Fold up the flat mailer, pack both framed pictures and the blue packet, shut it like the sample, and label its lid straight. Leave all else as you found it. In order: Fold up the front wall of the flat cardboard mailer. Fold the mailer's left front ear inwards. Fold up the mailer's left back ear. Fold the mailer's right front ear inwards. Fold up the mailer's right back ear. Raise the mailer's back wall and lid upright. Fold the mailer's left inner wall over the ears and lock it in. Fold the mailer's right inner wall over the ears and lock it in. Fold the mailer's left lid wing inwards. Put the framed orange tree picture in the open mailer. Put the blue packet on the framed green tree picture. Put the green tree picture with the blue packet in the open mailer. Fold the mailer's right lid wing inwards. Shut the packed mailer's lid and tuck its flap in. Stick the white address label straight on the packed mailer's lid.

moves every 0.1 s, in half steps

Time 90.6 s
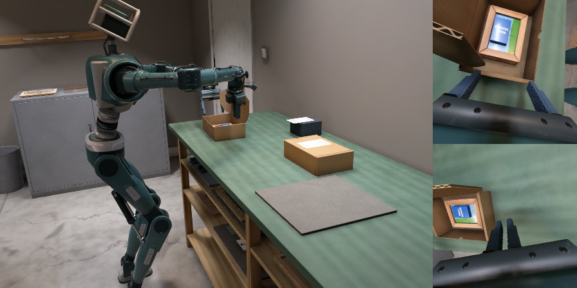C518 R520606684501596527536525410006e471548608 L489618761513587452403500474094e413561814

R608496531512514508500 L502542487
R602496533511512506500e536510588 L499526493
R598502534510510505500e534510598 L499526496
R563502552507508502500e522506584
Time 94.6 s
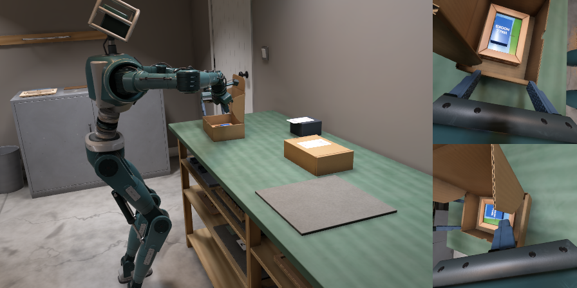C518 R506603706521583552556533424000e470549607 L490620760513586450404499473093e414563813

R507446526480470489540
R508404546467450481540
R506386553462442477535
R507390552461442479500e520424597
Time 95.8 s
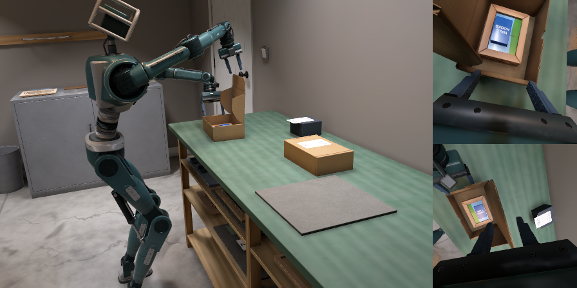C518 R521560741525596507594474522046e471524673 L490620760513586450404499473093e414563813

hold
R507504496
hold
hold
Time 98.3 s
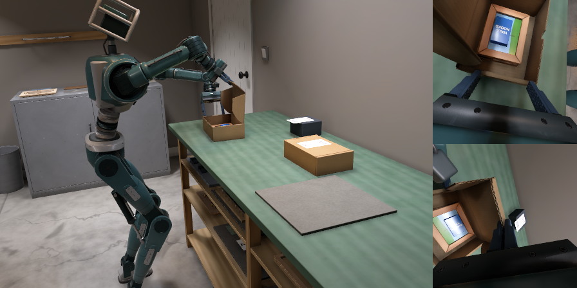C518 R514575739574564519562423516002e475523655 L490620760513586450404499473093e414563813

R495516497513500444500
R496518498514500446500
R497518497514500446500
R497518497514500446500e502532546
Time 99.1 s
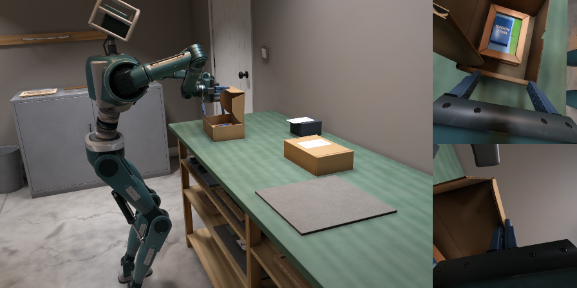C518 R510581738597503525503400501002e475532668 L490620760513586450404499473093e414563813

R468522490498502510512
R456536488496500520500
R449548486492500528517
R444566484490500538500e503512497
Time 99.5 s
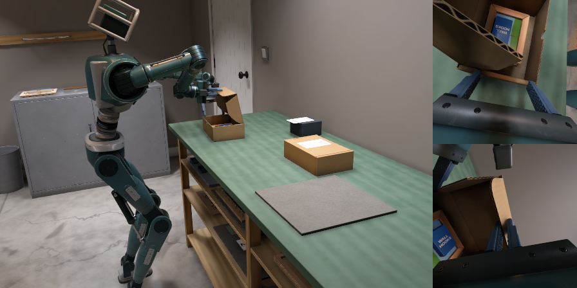C518 R499586736596515525515401504016e476534668 L490620760513586450404499473093e414563812

R442570484490500543521
R439572484488500547500
R444576484488500550500
R462560490492500536500
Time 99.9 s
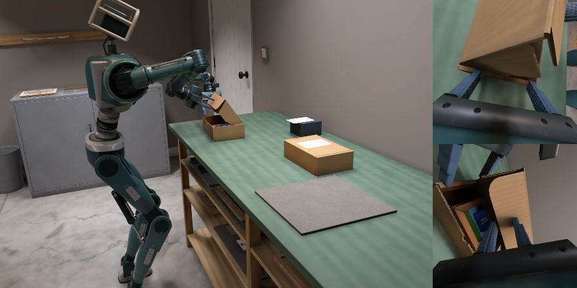C518 R487600732586546522544411511032e477538666 L490620760513586450404499473093e414563813

R486532496496500517500
hold
hold
R478548493494500518526
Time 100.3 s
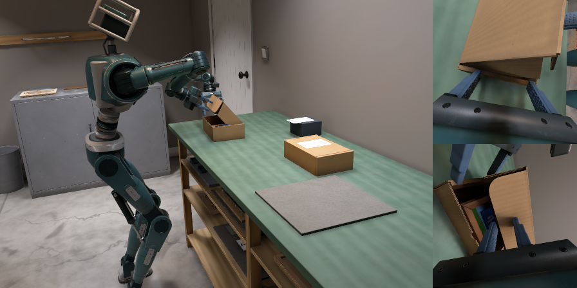C518 R485602732584549522548413512033e478539665 L490620760513586450404499473093e414563813

R456586488490500532538e505536503
R458588488492500531500
R472576492494502524500
R478572493496502517500
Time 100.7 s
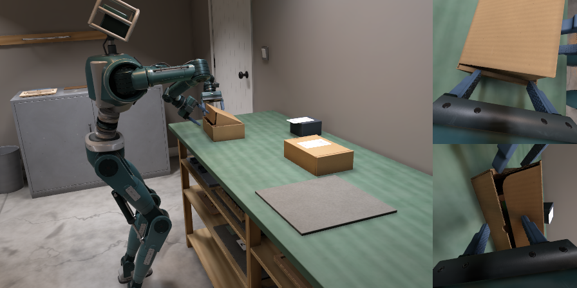C518 R476619730573565519563424516069e478548667 L490620760513586450404499473093e414563813

R482568494496500511500
R490546495
R500520497
hold
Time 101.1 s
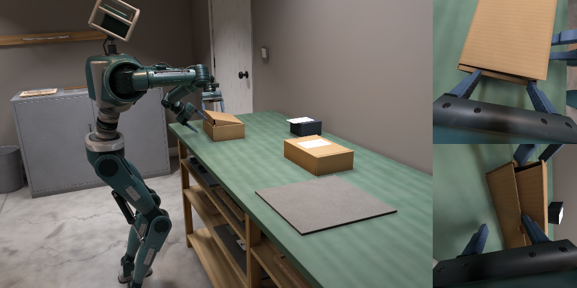C518 R473626729572567519565426517069e478554668 L490620760513586450404499473093e414563813

hold
R506504500 L497482505
L495440510506500498460
L495408497515500495460e501440507
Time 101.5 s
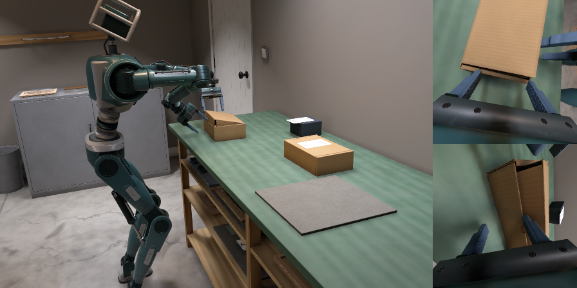C518 R474626729571568518566426517070e478554668 L489612761513587453404500473087e413561814

L492416478524502498460e516430494
L502460451528502499460
L512508437527500501463
L511554454517500501500
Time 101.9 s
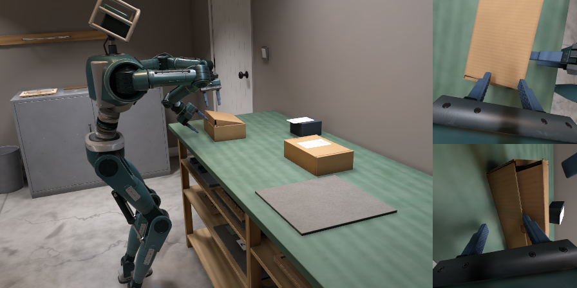C518 R474626729571568518566427517070e478554668 L490606750513595470403505475051e419550808

R499498496 L504584483
R492476481 L500584500e502538496
R489450462500500500460 L500560503e500526497
R507432447501500502460 L500532500e503510497
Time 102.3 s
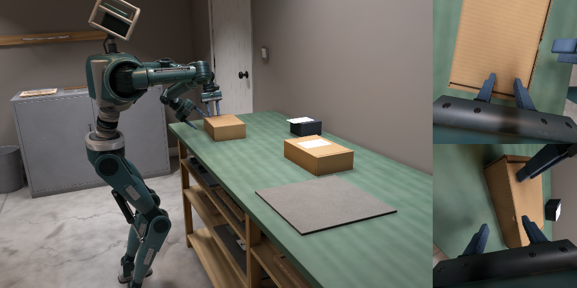C518 R472619723571568518566427517062e479549665 L490619750513595471403505475036e422556806

R537428439500500500462e510436410 L498512501e500504500
R573444447 L495482510502496506500e498486504
R598462458 L487448522504494507492
R609480467e494476410 L475426535505494506500
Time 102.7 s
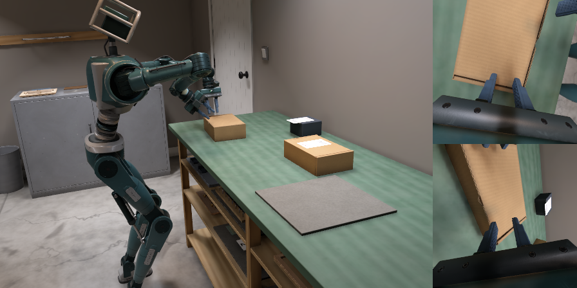C518 R489608712571568518566427517028e480539643 L488612753510596473404502472029e421553807

R613490475e492484433 L463430545505494506500
R615498478502498496500e491496444 L451448553504494507500
R615500478503496492500e491504450 L448464553502494509500
R617496476504496489500 L468476533502496506500
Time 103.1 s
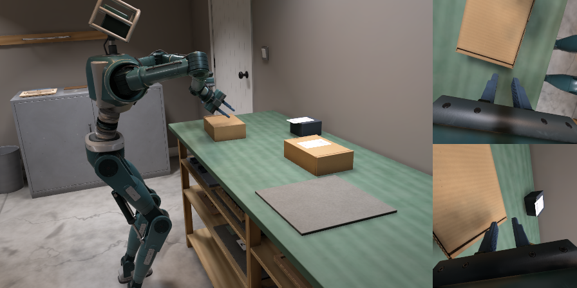C518 R515607708573565520563424517029e478537630 L478602763506597476405498468028e412546815

R617496476502496487500
R615498478504496489500
R615498478505494488500e500516487
R612498477504494486500e502514496
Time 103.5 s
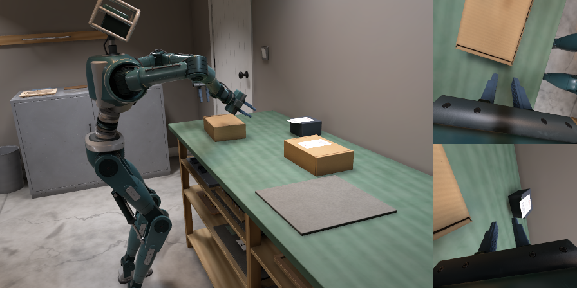C518 R540606703578558525555418517029e477540625 L477601764506597477405498467028e411545815

R612498477502494487500e504516505
R615500478504494489500e507522515
R605498481504496489500e508526519 L500500500
R565498489503498492500e507516518
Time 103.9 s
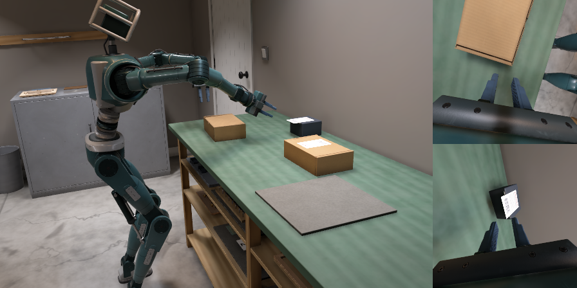C518 R563606698581551528548414517029e478544627 L477601764506597477405498467028e411545815

R520500499e502508506
Re500504500
R498502501500500500500
hold
hold
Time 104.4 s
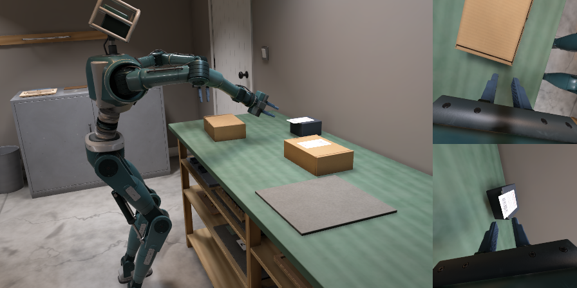C518 R564606698582550529547413517029e478545628 L477601764506597477405498467028e411545815

R497500503 L498500501
hold
R497498503
hold
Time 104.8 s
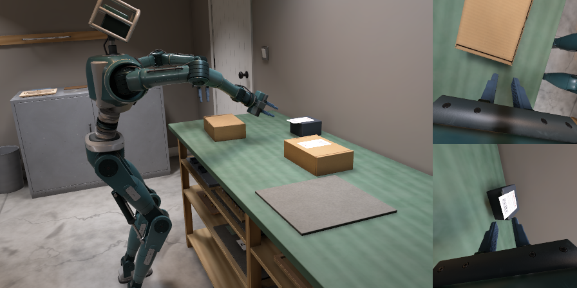C518 R563605698582550529547413517029e478545628 L477601764506597477405498467028e411545816

R500500500
hold
B503501500
B514501500
B527501500
